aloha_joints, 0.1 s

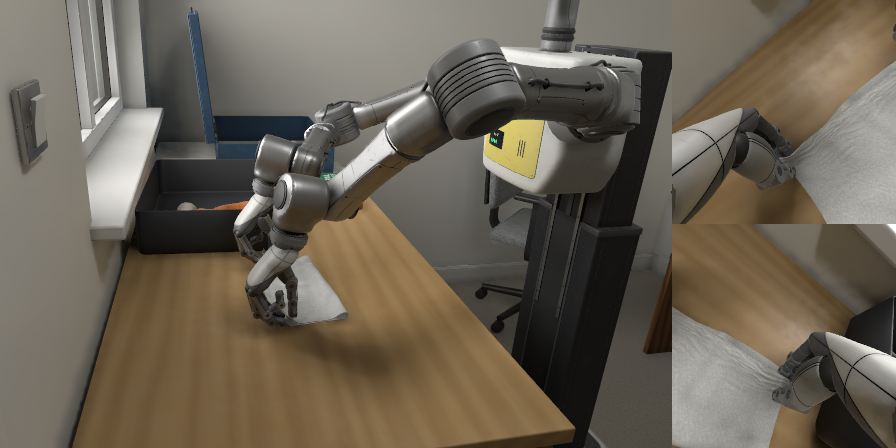R joints 61 32 -68 92 55 -83 70, 654 -58 28, -39 0 -92, 92 0 -39, 5, tips 17 39 135, 24 58 134, 7 62 135, -11 43 71. L joints 90 48 -117 100 74 -43 77, 650 189 27, -39 1 -92, -92 2 39, 7, tips 17 -39 134, 26 -62 135, 7 -63 135, -11 -43 71. Torso joints 697. Base. Camera 791 1065 551, -24 -90 -36, -97 23 5
[1.579, 0.842, -2.043, 1.747, 1.298, -0.753, 1.349, 0.07, 0.017, -0.039, 0.134, 0.026, -0.062, 0.135, 0.007, -0.063, 0.135, -0.011, -0.043, 0.071, 1.068, 0.553, -1.182, 1.609, 0.954, -1.443, 1.225, 0.04, 0.017, 0.039, 0.135, 0.024, 0.058, 0.134, 0.007, 0.062, 0.135, -0.011, 0.043, 0.071, 0.697, 0.000, 0.000, 0.000]

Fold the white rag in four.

[1.567, 0.858, -2.044, 1.766, 1.197, -0.740, 1.420, 0.12, 0.016, -0.036, 0.134, 0.026, -0.065, 0.135, 0.007, -0.065, 0.135, -0.011, -0.043, 0.071, 1.059, 0.560, -1.190, 1.630, 0.896, -1.424, 1.247, 0.16, 0.016, 0.033, 0.135, 0.024, 0.063, 0.134, 0.007, 0.067, 0.136, -0.011, 0.044, 0.071, 0.697, 0.000, 0.000, 0.000]
